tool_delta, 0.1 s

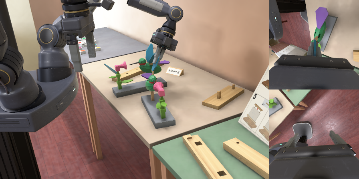R -159 233 792, 0 100 0, -17 0 -99, 110. L 53 422 1292, -45 83 -34, 83 52 18, 4. Base. Camera 633, -4 39 92, 99 10 0

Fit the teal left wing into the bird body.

R500500500500500500500 L501501502500500500496 B500500500
